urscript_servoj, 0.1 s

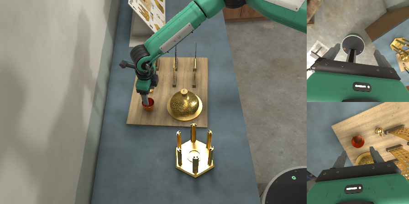R joints 26 89 -54 74 -83 63 -140, 404 -772 116, 0 0 -100, -84 -55 1, 74. L joints 107 16 -94 102 -74 88 -95, 500 -27 400, 0 0 -100, 0 -100 0, 110. Torso joints 805. Base. Camera 788 -156 1026, -33 -50 -80, -75 65 -10
servoj([0.4566, 1.5574, -0.9396, 1.2897, -1.4472, 1.1024, -2.4513]) # right
rq_move(83) # right
servoj([1.8699, 0.2837, -1.6359, 1.7782, -1.2889, 1.5305, -1.6611]) # left
rq_move(0) # left
set_torso([0.805])
set_base([0.000, 0.000, 0.0000])

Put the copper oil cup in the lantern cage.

servoj([0.4478, 1.5072, -0.9418, 1.2149, -1.4599, 1.0827, -2.4370]) # right
servoj([1.8701, 0.2851, -1.6358, 1.7795, -1.2886, 1.5307, -1.6611]) # left
set_base([0.000, 0.000, -0.0001])
